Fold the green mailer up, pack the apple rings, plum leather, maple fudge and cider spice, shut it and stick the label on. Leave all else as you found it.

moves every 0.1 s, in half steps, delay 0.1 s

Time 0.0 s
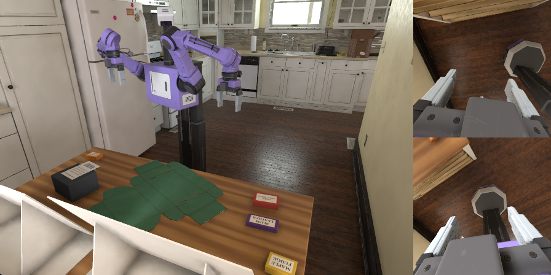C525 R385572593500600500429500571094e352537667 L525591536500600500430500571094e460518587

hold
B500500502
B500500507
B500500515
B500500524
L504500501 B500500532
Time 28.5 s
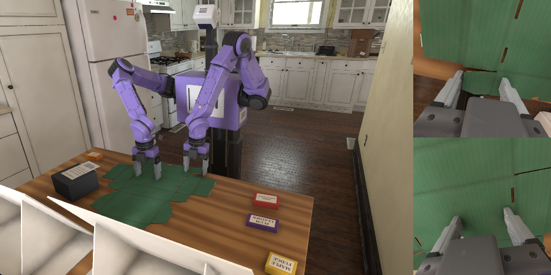C525 R439645481500600499405500532080e406549547 L487644488494600502405494532070e529520514

L486474502
L484468503
L476468504
L468468507
L455470511501500502500
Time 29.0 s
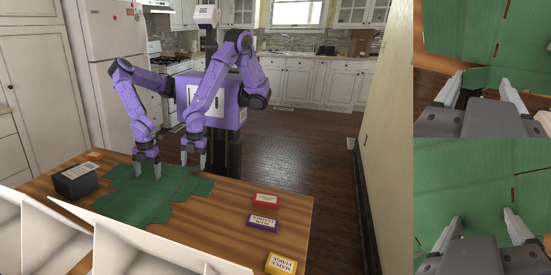C525 R439645481500600499405500532080e405549546 L483637489495600502405494532071e530518518

L442474516e498502501
L436484518502500506500
L440498517504500509482
L448520516505500511500
L455540512505500511472
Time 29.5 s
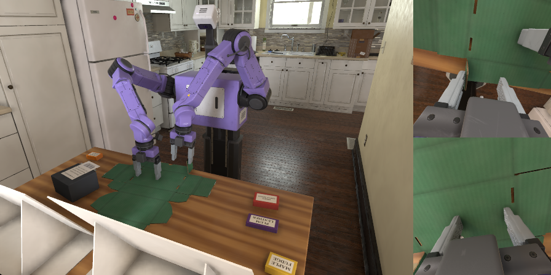C525 R439645481500600499405500532080e406549547 L471634493490599503406490532053e528519517

L467552510
L477550503502500504496
L489538500
L495518498
L500490494
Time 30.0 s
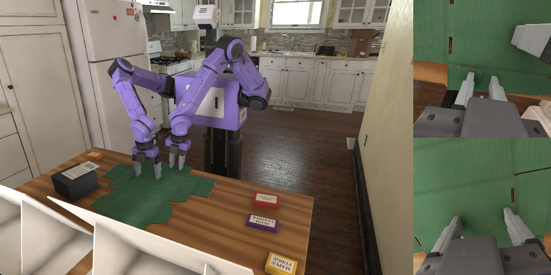C525 R439645481500600499405500532080e406549547 L466642495487599504406487532030e522524514

L499468487
L498450468
L498448449
L516466424
L536486406500500500513
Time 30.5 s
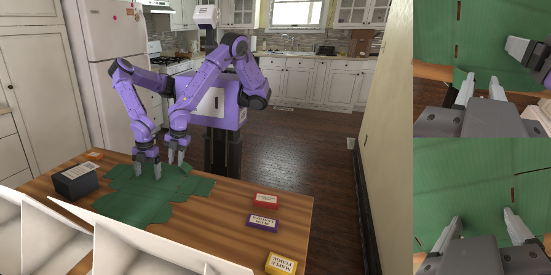C525 R439645481500600499405500532080e406549547 L467633487487599504406486532030e528522513

L564502405499500498500
L580510412498500494528
L594514425497500493500
L597520433496500491512
L593532439496500491500
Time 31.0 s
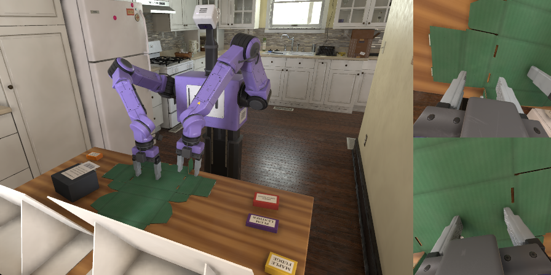C525 R439645481500600499405500532080e406549547 L485635468490599503406490532070e537522504

L582544448498500490500
L552546465
L523538482
L504522494
hold
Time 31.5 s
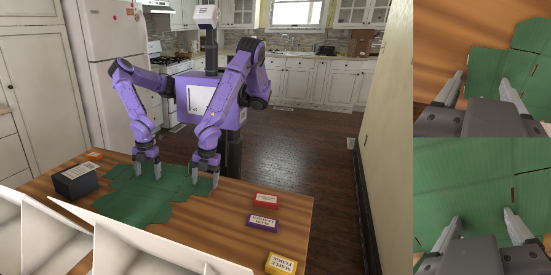C525 R439645481500600499405500532080e406549547 L497643461494600502405494532070e539526499

hold
hold
L497502497
L497504497
L497508499
L496512500
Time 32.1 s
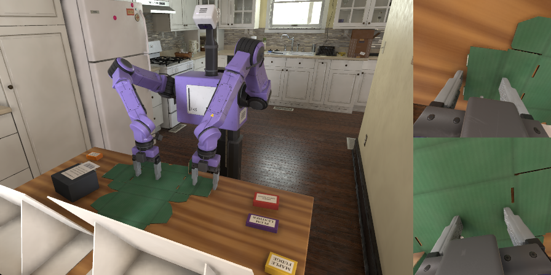C525 R439645481500600499405500532080e406549547 L496644462494600502405494532070e538526499

L490512502
L484508503
L484504503
L487500501
L491494499
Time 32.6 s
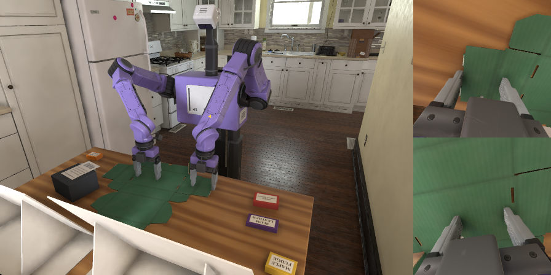C525 R439645481500600499405500532080e405549547 L495645462495600502405495532071e536526499

L491488499
L491480499
L489476500
L486474502
L482472503
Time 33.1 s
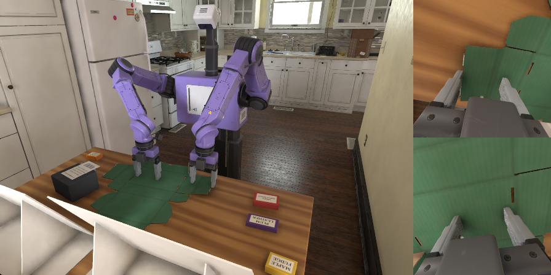C525 R439645481500600499405500532080e405549547 L495640462495600502405495532071e538524501

L478472505
L476472506
L478478505
L484488503
L503504497
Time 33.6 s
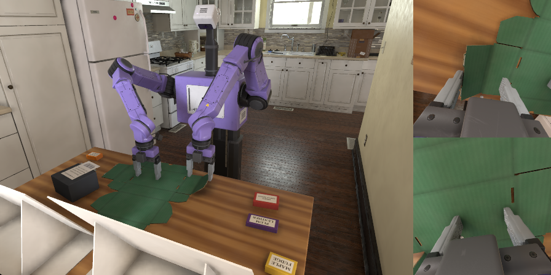C525 R439645481500600499405500532080e405549547 L491634464495600502405495532070e538522504

L525520487
L531538485502500504500
L521548489502500506500
L508546494502500506500
L499536498502500506500
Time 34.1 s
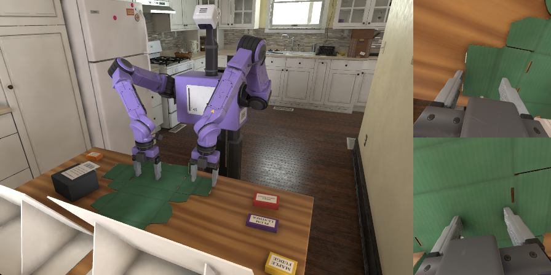C525 R439645481500600499405500532080e405549547 L496642462492600503406491532070e540525499

L492522501
L487508501
L487490501501500506500
L489476500503500512500
L486462502505500517500
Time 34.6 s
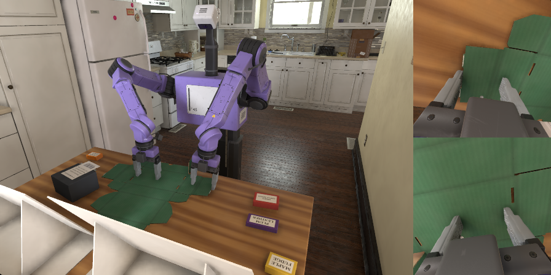C525 R439645481500600499405500532080e405549547 L495642462488599504406487532071e542525498

L482454503507500517500
L477448503507500517500
L474446505506500515500e549488503
L468446507504500514500
L463448509504500509500
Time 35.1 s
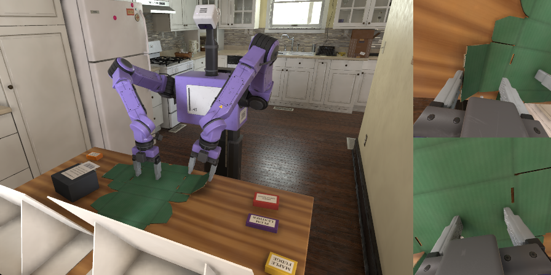C525 R439645481500600499405500532080e405549547 L491631464477597508408475531071e553522499

L459452511
L457458512500500500500
L463470509498500494500
L474482505497500493500
L508492492498500490500
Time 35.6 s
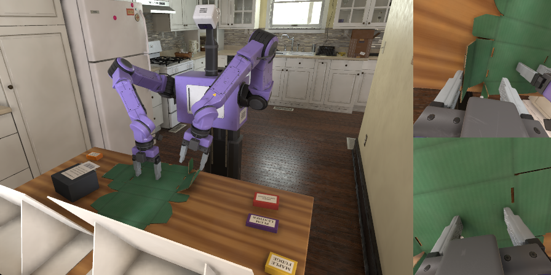C525 R439645481500600499405500532080e406549547 L483622466478597507408477531071e549519503

L536500476498500490500
L523510442497500488500
L487524414496500486500
L449542404495500483500
L431560414492500482500
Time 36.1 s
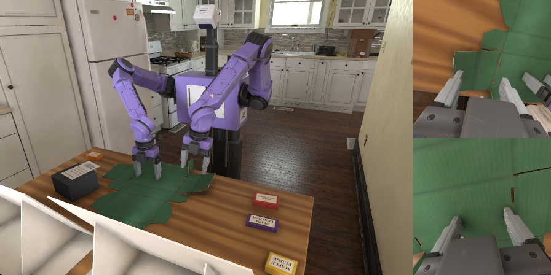C525 R439645481500600499405500532080e405549547 L484625453487599505406487532070e542525499

L436584442494500485500
L452598468
L471586488
L485558495
L493530499
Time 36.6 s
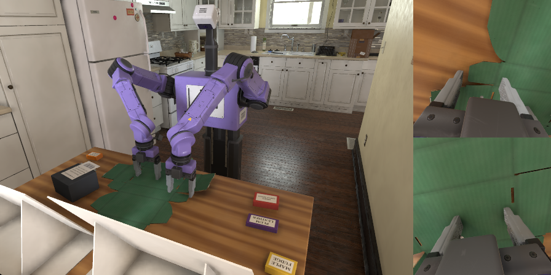C525 R439645481500600499405500532080e406549547 L475642446494600503405494532070e527539492

hold
hold
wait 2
L498508496
L497514497
L491512499
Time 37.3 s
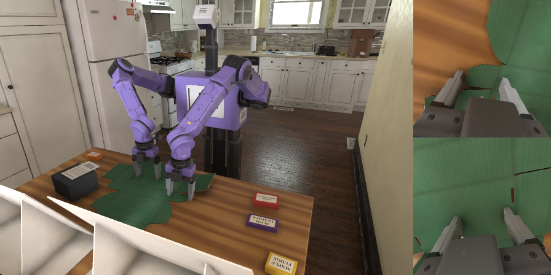C525 R439645481500600499405500532080e406549547 L474644446494600502405494532070e526540492

L486508502
L486504502500500500500
L488502503
L494496500
L494488500
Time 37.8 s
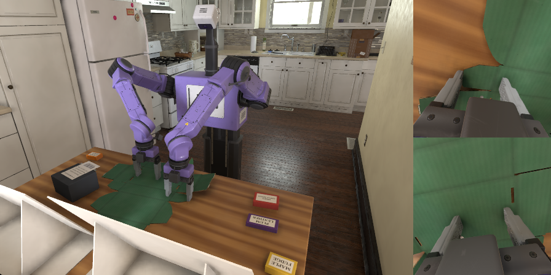C525 R439645481500600499405500532080e405549547 L473645447495600502405495532071e525541492

L494480500
L490478502
L487476501
L484474503
L480472504
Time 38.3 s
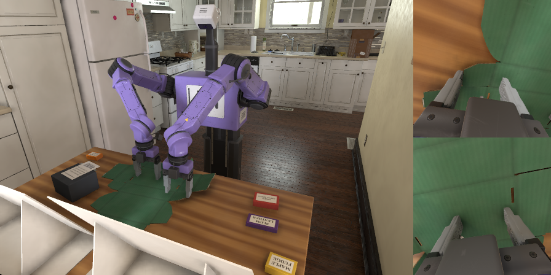C525 R439645481500600499405500532080e405549547 L472640447495600502405494532071e526538494

L480474504
L497490499
L516510491
L523532488
L516546491
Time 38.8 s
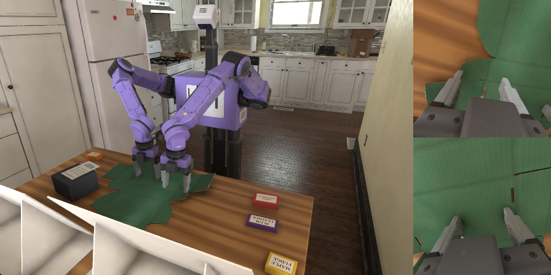C525 R439645481500600499405500532080e406549547 L472637447494600502405494532070e527537494

L503544497
L496532500
L495518498
hold
hold
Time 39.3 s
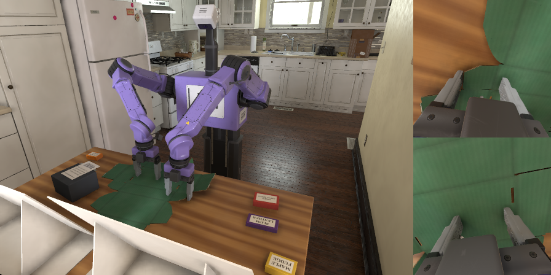C525 R439645481500600499405500532080e406549547 L473644446494600502405494532070e525540492

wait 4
L497502499
hold
hold
hold
L496494500
L492486501
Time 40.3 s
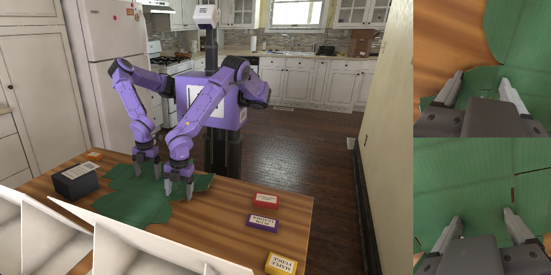C525 R439645481500600499405500532080e406549547 L473644447494600502405494532070e525540492

L487476501
L484470503
L476466504
L466468508
L453470511
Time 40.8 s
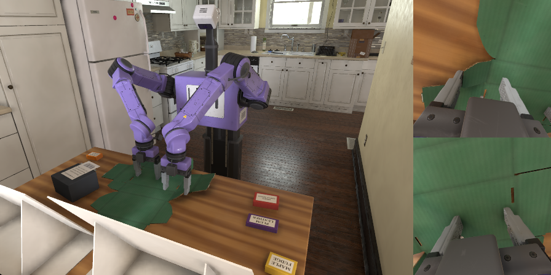C525 R439645481500600499405500532080e405549547 L470637448495600502405494532071e525538495

L442476516502500504500
L438486518502500506500
L440500517504500509482
L445520514505500511500
L455540512505500511464
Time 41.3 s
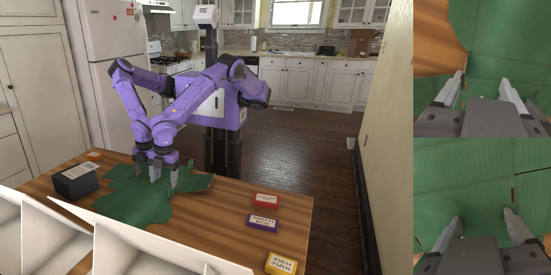C525 R439645481500600499405500532080e406549546 L457634452490599503406489532070e520541496

L466552508
L478552505502500504461
L487538501
R498516501
R488488498 L500490500
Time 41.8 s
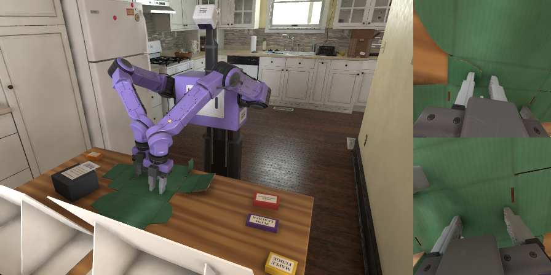C525 R439645481500600499405500532080e406549546 L452642454487599504406486532030e517546495

R475460493501500497500 L505470507
R447452481498500496500 L516452522
R423462476498500494490e467512525 L525446544499500498533
R408482472498500494500e464528517 L530466570496500491500
R402496468498500494500e467536510 L528496586494500481540e495454550
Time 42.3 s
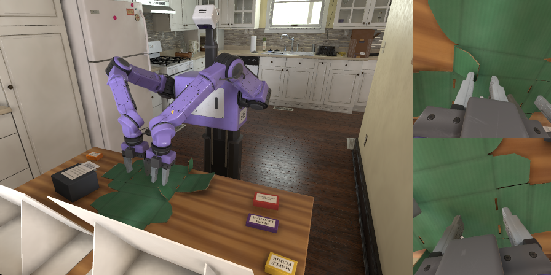C525 R426637477503600499405503532070e400549551 L456634460488599504406488531062e521536500

R409516458498500494500 L523534584493500479518e486480534
R420532454 L518558568494500481500e483506511
R449534461499500498500 L512558543e487518495
R473526472 L506546519e491520484
R492514486 L502536506e499522477
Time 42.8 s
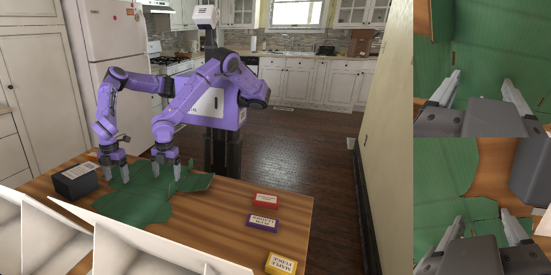C525 R410642469506600498405506532070e398559548 L459643474500600500405500532080e518535504

L501532502e502522475
L501526502e501518482
hold
hold
hold
